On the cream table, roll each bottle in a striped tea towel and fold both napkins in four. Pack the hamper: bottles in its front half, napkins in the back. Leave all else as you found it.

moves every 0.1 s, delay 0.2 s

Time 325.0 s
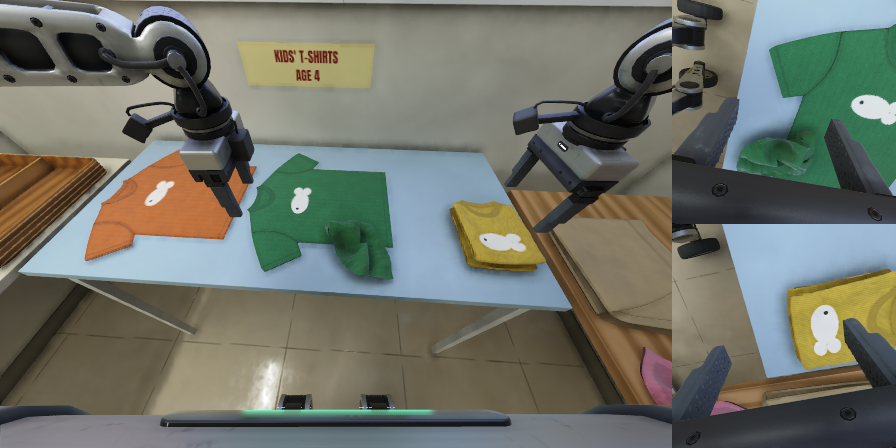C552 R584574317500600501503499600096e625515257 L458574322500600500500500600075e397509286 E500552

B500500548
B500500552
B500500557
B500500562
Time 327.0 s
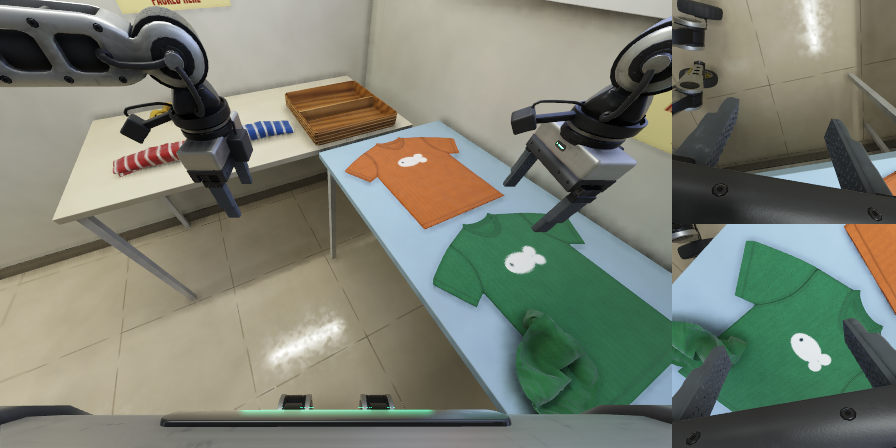C552 R583574317501600501503499600096e625515258 L458574322500600500500500600075e396509285 E500552

B500500573
B500500569
B500500565
L501500500 B500500561
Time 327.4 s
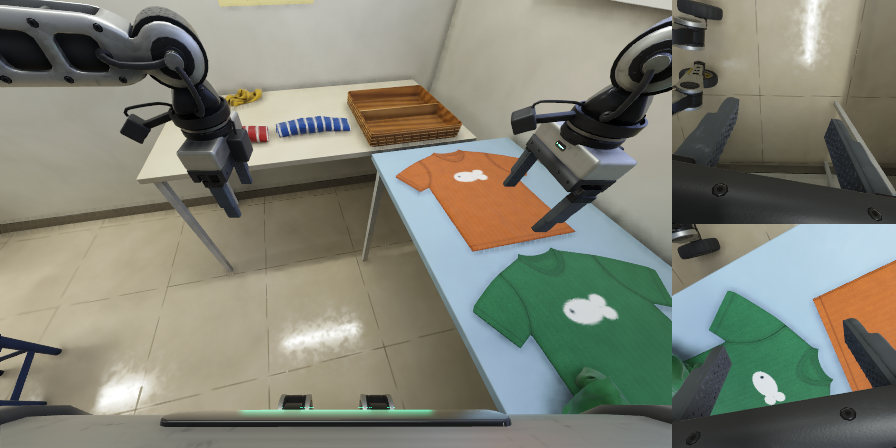C552 R583574317501600501503499600096e625515258 L458575322501600500500500600075e396509285 E500552

B500500557
R501500500 B500500553
B500500548
B500500542
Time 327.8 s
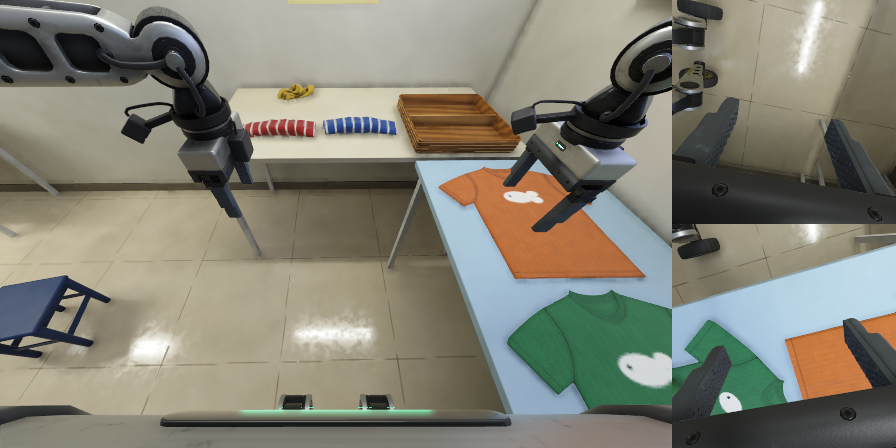C552 R583574317501600501503499600096e625515258 L458575322500600500500500600075e396509285 E500552

B500500536
B500500531
B500500525
R500500499 L501500501 B500500519
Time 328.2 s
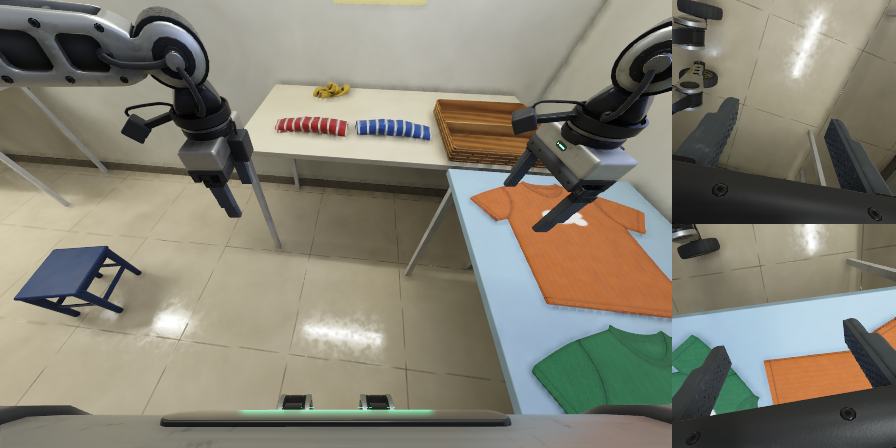C552 R583574317501600501503499600096e625515258 L458575322500600500500500600075e396509285 E500552

R501500499 B500500513
B500500507
B501500501
B506500499
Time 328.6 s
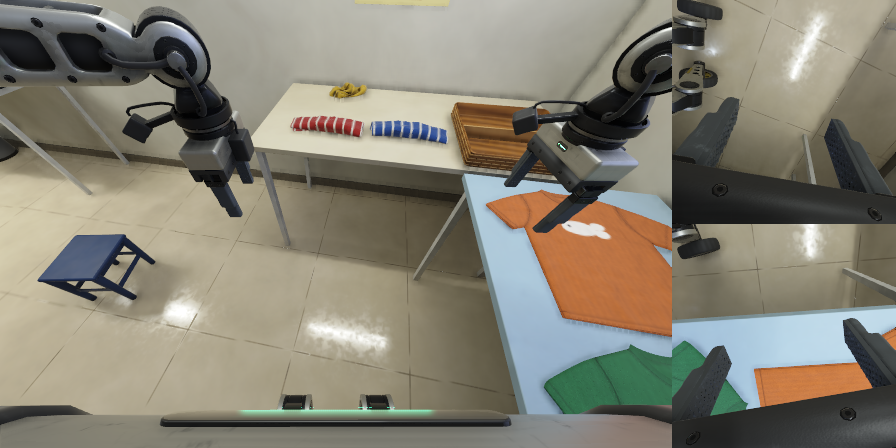C552 R584574317501600501503499600096e625515257 L458575322500600500500500600075e397509286 E500552

B512500498
B519500497
B526500497
B532500496
